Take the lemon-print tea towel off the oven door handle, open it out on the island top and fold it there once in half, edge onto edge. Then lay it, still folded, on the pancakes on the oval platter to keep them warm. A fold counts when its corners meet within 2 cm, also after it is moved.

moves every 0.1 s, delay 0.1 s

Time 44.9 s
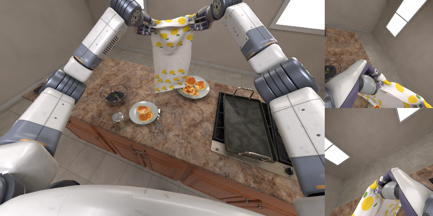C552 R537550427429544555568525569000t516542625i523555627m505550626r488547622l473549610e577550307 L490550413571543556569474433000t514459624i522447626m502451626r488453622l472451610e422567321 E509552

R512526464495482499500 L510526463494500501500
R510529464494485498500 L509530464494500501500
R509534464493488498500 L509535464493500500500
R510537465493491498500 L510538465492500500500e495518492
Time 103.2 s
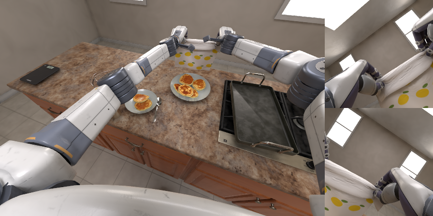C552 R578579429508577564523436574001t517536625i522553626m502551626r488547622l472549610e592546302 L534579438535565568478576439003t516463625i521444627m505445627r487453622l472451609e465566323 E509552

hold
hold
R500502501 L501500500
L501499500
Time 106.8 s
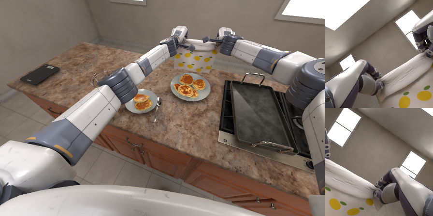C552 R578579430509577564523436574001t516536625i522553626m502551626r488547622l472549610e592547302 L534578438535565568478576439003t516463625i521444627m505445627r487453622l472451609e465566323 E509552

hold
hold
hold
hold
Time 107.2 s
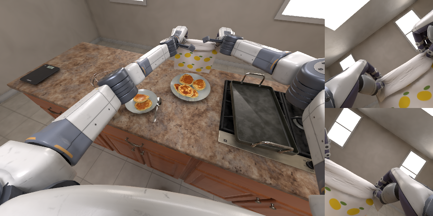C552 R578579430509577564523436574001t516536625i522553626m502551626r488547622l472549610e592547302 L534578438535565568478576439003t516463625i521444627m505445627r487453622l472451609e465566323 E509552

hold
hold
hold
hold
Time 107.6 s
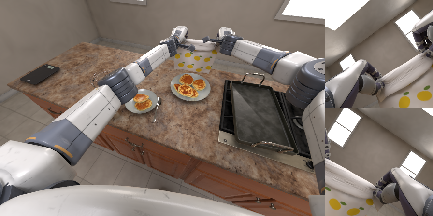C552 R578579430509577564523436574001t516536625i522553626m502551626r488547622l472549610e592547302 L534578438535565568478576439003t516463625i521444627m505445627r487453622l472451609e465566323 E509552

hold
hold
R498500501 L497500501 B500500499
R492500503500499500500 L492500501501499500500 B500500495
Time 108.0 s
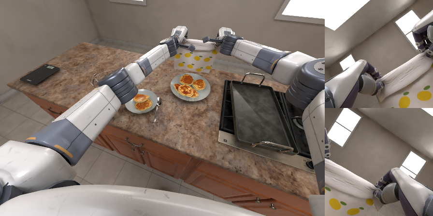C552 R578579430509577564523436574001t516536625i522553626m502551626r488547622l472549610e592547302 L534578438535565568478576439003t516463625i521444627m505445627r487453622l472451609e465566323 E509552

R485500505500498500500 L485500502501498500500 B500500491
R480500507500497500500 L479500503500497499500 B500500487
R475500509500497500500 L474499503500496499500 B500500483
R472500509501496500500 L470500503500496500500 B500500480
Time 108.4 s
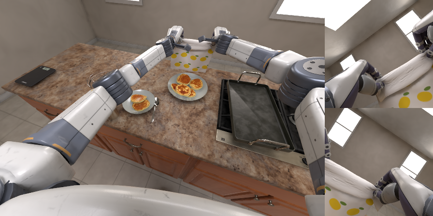C552 R571579432506577564520436574001t517536625i522553626m502551626r488547622l472549610e588547304 L527578440533564569481577438003t516463625i521444627m505445627r487453622l472451609e460568323 E509552

R470500509501496500500 L469500503500496500500 B500500479
R471500509500496500500 L469500503500496500500 B500500480
R472500508500497500500 L471500502500497500500e475502501 B500500481
R475500506500497500500 L475500501500497500500 B500500484
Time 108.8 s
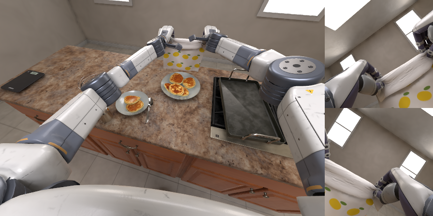C552 R559579436503577564516436575001t516536625i522553626m502551626r488547622l472549610e577549308 L514579441529564571485576437003t516463625i521444627m505445627r487453622l472451609e449572324 E509552

R480500505500497500500 L480499500 B500500487
R487499503 L486500500500498500500 B500500491
R494499501 B500500495
L498500500
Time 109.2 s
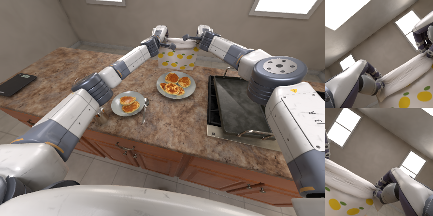C552 R551579438501577564514436576001t516536625i522552626m502551626r488547622l472549610e570550309 L506578441526564572487576437003t516463625i521444627m505445627r487453622l472451609e442572324 E509552

hold
hold
hold
R500500500
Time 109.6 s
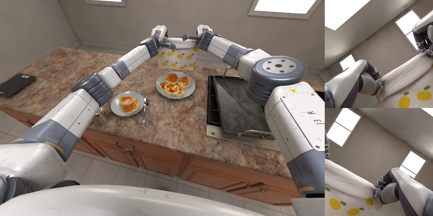C552 R551579438501577564514436576001t516536625i522552626m502551626r488547622l472549610e570550309 L506578441526564572487576437003t516463625i521444627m505445627r487453622l472451609e442572324 E509552

hold
hold
hold
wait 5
R501501502502501500500 L501501505501498500500
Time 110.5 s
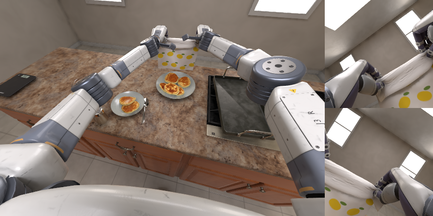C552 R551579438501577564514436576001t516536625i522552626m502551626r488547622l472549610e570550309 L506578441526564572487576437003t516463625i521444627m505445627r487453622l472451609e442572324 E509552

R502503505503501499500 L503504511502496500500
R503508507505502499500 L505508516503493499500
R504512507505502499500 L506513518503492499500
R502519504504501499500i497477489 L505521511
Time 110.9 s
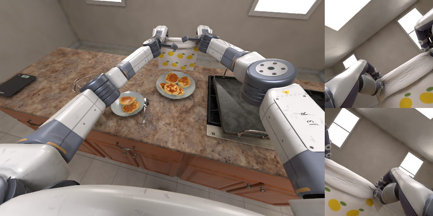C552 R552580440502574568515433573001t516536624i522553626m502551626r488547622l472549610e566553309 L507579446523562575491578438003t516463625i521444627m505445627r487452622l472451609e451573324 E509552

R501522500 L502524501
R498523492498500500500 L497524492498499501500
R496522485496500501500e525488497 L495522485496499501500
R497522478493500501500e532485497 L495521479492500501500
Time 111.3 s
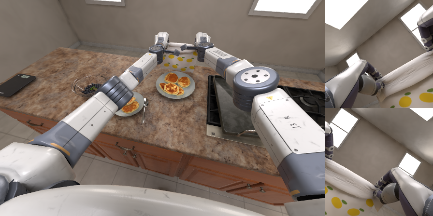C552 R552589440503572569515431571001t516536624i522553626m502551626r488547622l472549610e564557309 L508589447519562576493578438003t516463625i521444627m505445627r487453622l472451609e459575322 E509552

R498522474490500501500e531485495 L496521474489501502500
R497522472488499502500e527485495 L496522473487502502500
R496525471487498503500 L496526472484503502500
R495525472486498503500 L495525473483503502500
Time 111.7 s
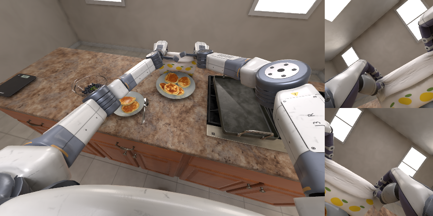C552 R550599429501581559516441579001t516536624i522552626m502551626r488547622l472549610e576551308 L506599437518573566491568427003t516463625i521445627m505445627r487453622l472451609e445583320 E509552

R495526473486498502500 L495526473483503503500
R496524475487499502500 L495524475485503502500
R496523476488499502500 L496523477485502502500
R496521478488499502500 L496522478486500502500
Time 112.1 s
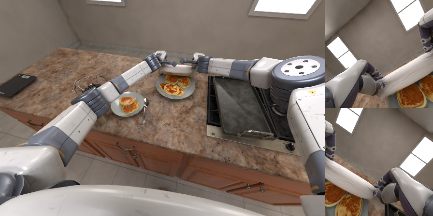C552 R549610418497589545516456589001t517536625i522552626m502551626r488547622l472549610e583548306 L504610426518586548486551415003t516464625i521445627m505445626r488453621l472451609e436584319 E509552

R496522478488500502500e506502498 L497521479486500503500e492499500
R497523478489500502500e508507497 L496522479486500503500e493499501
R497523479489500502500 L496521480487500502500e495500500
R497522479489500502500 L497522480487500502500
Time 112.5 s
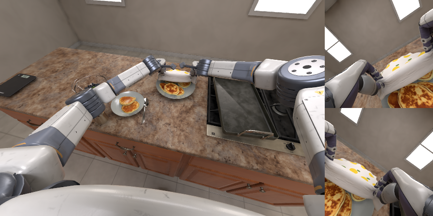C552 R547620407494596527516474595000t516536625i522552626m502551625r488547622l472549610e586548305 L502620414515595528484530406003t516464625i521445627m505446626r488453621l472451609e432584319 E509552

R496521479489500501500 L496521480487500502500
R497517483492500501500 L497517484489500502500
R498511489494500501500 L498512489492500501500
R500506495 L499506494
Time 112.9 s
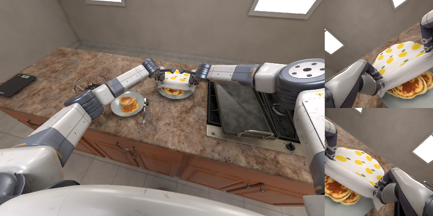C552 R545629398492599513517488598000t516536625i522551626m502550625r488547622l472549610e587549304 L501629406512599511484513402003t516464625i521446627m505446626r488453621l472451609e431585318 E509552

R500502498
hold
L500499501499500500500
hold
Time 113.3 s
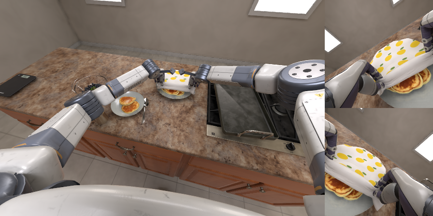C552 R545631396491599511517491598000t516536625i522551626m502550625r488547622l472549610e587550304 L500631404512599507484509402003t516464625i521446627m505446626r488453621l472451609e431586318 E509552

L500500500
hold
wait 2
R500499500 L499500499
hold
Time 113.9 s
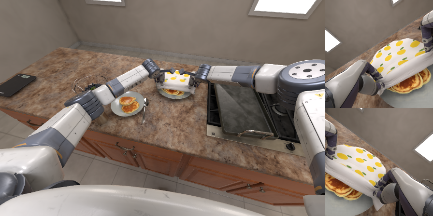C552 R545630396491599511517491598000t516536625i522551626m502550625r488547622l472549610e587550304 L500631404512599507484509402003t516464625i521446627m505446626r488453621l472451609e431585318 E509552

hold
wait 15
R499501495498499500500 L499500496499500501500
R498501491497499501500 L499501492498500501500
R498501490 L499501490498500501500
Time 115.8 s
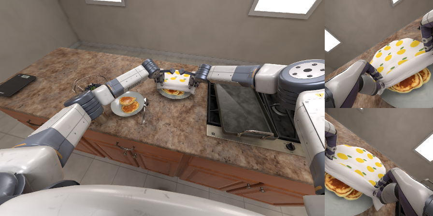C552 R545630396491599510516492598000t516536625i522551626m502550625r488547622l472549610e587549304 L500631403512599506484508402003t516464625i521446627m505446626r487453621l472451609e430586318 E509552

R499501491498500500500 L499501491498500500500
R499501494498500500500 L499501494498500500500
R500500498
hold
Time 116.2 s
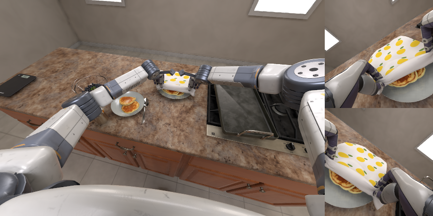C552 R544631392490599507516495599000t516536625i522551626m502550625r488547622l472549610e589548304 L500631400511599504484506402003t516464625i521446627m505446626r488453621l472451609e429586317 E509552

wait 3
L500499500
hold
hold
L501500500
hold
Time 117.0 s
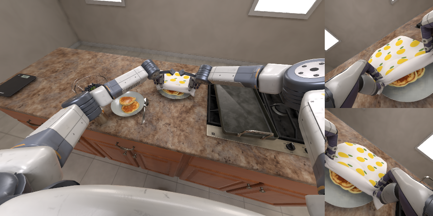C552 R544631392490599507516495599000t516536625i522551626m502550625r488547622l472549610e589548303 L500631400511599503484505401003t516464625i521446627m505446626r488453621l472451609e429586317 E509552

L500500500
hold
Rt503534485i497479490m502491496r500501500 Lt503466484i498522491l500499500
Rt501521491i499490496m502500499r499508501l498507501 Lt502479491i499511495m499502497r499492502l498493502
Rt499497499i500512501m501517501r498527503l497523502 Lt500505499i500487501m499489499r499481502l496479502
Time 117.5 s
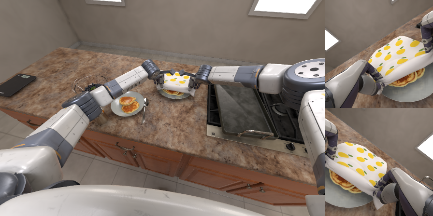C552 R544631392490599507516495599000t517536625i522551626m502550625r488547622l472549610e589548303 L500631400511599504484505402003t516465625i522446627m505446626r487452622l472451609e429586317 E509552

Rt498477500i500528500m500527501r498534501l500531500 Lt499521500i500476500m499478500r499470502l500468500
Rt498472501i499529499m501523500r500522498l502525498 Lt499526500i500478499m500480500r500472499
Rt499479500i499519498m501514499r502509498l502513498 Li500484498m500485500r501484498
Rt500493499m501508499r502504498l501506499 Lt500508499i500492499m500491500r501494498l502494499
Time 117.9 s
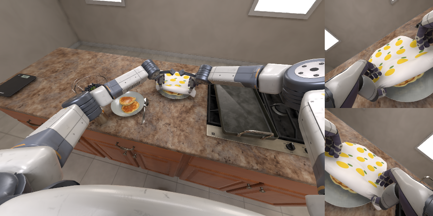C552 R544631392490599506516495599041t515518625i522575626m503574626r486578623l471579610e589548303 L500631400511599503484505401040t515481625i521426627m504427626r486424624l471421611e429586317 E509552

Lt500501500m500495500
Lm500498500
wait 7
R500500499
R499500496499500500500 L499500497
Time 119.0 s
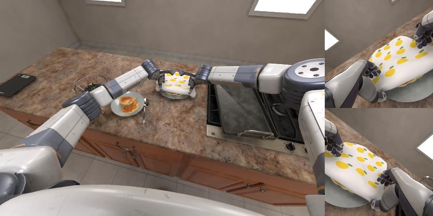C552 R544631392490599506516495599056t515511624i521582625m504582625r488582621l472584609e589548303 L500631400511599503484505401055t515488625i521418626m504418625r487418622l473415610e429586317 E509552

R499499493498500500500 L499499493499500500500
R498497489498500500500 L498497488497500501500
R498494487497500501500 L497494486496500501500
R498486486 L497487486497500500500
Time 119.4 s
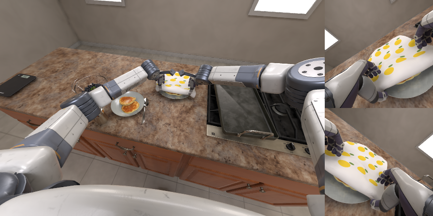C552 R544630389490599504516497599056t515511624i521582625m504582625r488582621l472584609e590547303 L499630397510599501483503401055t515488625i521418626m504418625r487418622l473415610e427586317 E509552

R498475487498500500500 L498480487
R500468488 L500477486e490491502
R503465487501500500500 L503480484500501501500
R512465483505502499500 L509490476502502501500
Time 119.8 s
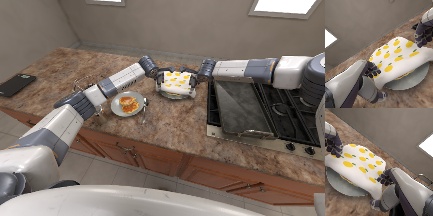C552 R543623384490599502517500599056t515511624i521582625m504582625r488582621l472585609e594540300 L498624392511599499484501401055t515488625i521418626m504418625r487418622l473415610e423584317 E509552

R519465479507503498500 L515502468504504502500
R523467477508504498500 L518510463504504502500
R523468477508504499500 L519512463504504502500
R520473480507503499500 L517516468504503502500
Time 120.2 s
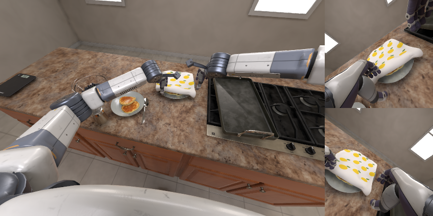C552 R549608377492599510519492598056t515511624i521582625m504582625r488582621l472585609e605530292 L503621381508600503480505402055t515488625i521418626m504418625r487418622l473415610e421586315 E509552

R516479484506502499500 L514520474504502502500
R512486489505501499500 L511523482503501501500
R509490492504500499500 L509525488503501501500e505510495
R508492494504500499500 L508525491503500502500
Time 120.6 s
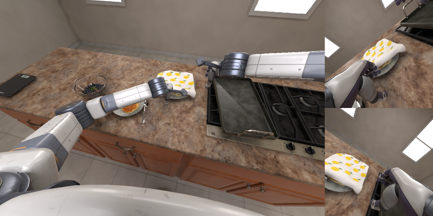C552 R557596369494597522523480595056t515511624i521582625m504582625r488582621l472585609e614527283 L510630367506599509476510403055t515488625i521418626m504418625r487418622l473415610e422593312 E509552

R507493494503500499500 L507523492503500502500
R506495495502500499500 L506519492
R504496497502500499500 L504513495501500501500
L501507498
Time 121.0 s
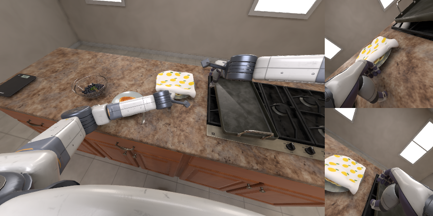C552 R560593366496596526523475594056t515511624i521582625m504582625r488582621l472585609e618526279 L513640364504599513475514404055t515488625i521418626m504418625r487418622l473415610e424597310 E509552

hold
hold
L500500500
hold
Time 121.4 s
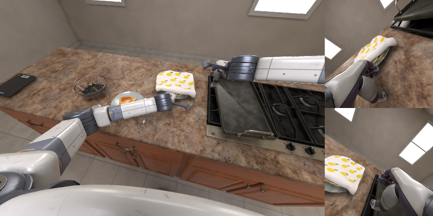C552 R561593366496596527523474594056t515511624i521582625m504582625r488582621l472585609e618526279 L513641363503599513475514404055t515488625i521418626m504418625r487418622l473415610e425598309 E509552

L501500503
L502500508
L503500512500499500500
L504500515
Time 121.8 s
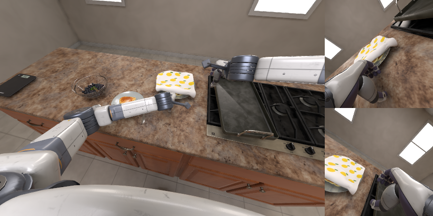C552 R561593366496596527523474594056t515511624i521582625m504582625r488582621l472585609e618526279 L513641365503599513475514404055t515488625i521418626m504418625r487418622l473415610e426598310 E509552

L506500519
L506500523
L507501526m500496501e513493508
L507501527e514492508
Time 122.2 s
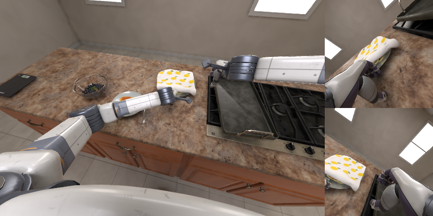C552 R561593366496596527523474594056t515511624i521582625m504582625r488582621l472585609e618526279 L516641374503599513476514404054t515488625i521418626m504421625r487418622l473415610e430597312 E509552

L508501526m500495501e515493507
Re499497500 L508501526m500495500e516494506
L507501526m500495500e517494505
L507501526m500495500e518493505
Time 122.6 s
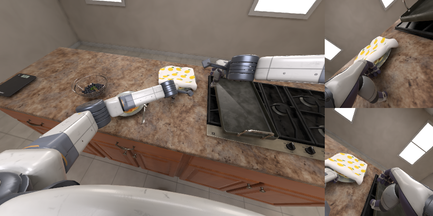C552 R561592366496596528523474594056t515511624i521582625m504582625r488582621l472585609e618526279 L519641384503599514476514404055t515488625i521418626m504420625r487418622l473415610e437593315 E509552

L507501526m500495500e519492505
L508501525e520492504
L507501524e520492504
L506501521e518493502
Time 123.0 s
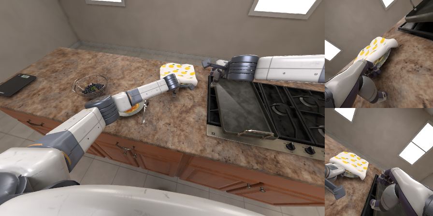C552 R561593366496596527523474594056t515511624i521582625m504582625r488582621l472585609e618526279 L522641395503599513476514404056t515488625i521418626m504418625r487418622l473415610e445590317 E509552

L504501515e514494502
L503501509
hold
L500501502
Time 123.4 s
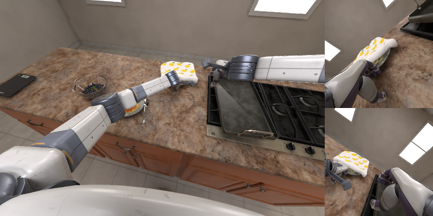C552 R561593366496596527523474594056t515511624i521582625m504582625r488582621l472585609e618526279 L524641400503599514476514404056t515488625i521418626m504417625r487418622l473415610e451588318 E509552

Lm500498501
L500501501
hold
L500501500500500500500
L498499494m499499500
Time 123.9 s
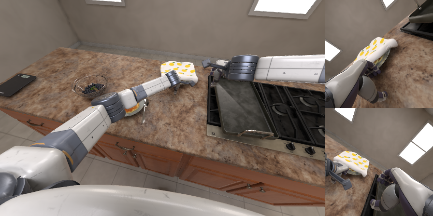C552 R561593366496596527523474594056t515511624i521582625m504582625r488582621l472585609e618526279 L524641400503599514476514404056t515488625i521418626m504417626r487418622l473415610e452587318 E509552

L496496487500500499500m499500500
L492487482m500502500
L487477480501500498500
L482466485503501498500
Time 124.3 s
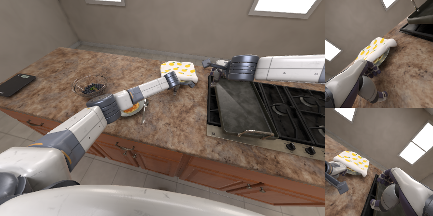C552 R561593366496596527523474594056t515511624i521582625m504582625r488582621l472585609e618526278 L522638395504599514476515404056t515488625i521418626m503416626r487418622l473415610e445589317 E509552

L479458491504501497500e464489501
L478452494505501496500e465485502
L478452494504500496500
L477453495505501496500
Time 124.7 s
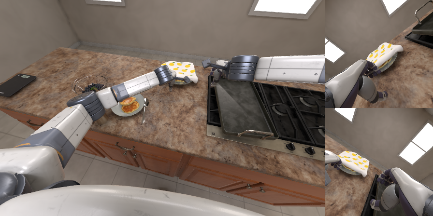C552 R561593366496596527523474594056t515511624i521582625m504582625r488582621l472585609e618526279 L514622391509598520476522405056t515488625i521418626m504417626r487418622l473415610e430586318 E509552

L475454497506501496500
L473455498506501496500
L473457499506501495500e470485494
R500500500 L478466500505501496500
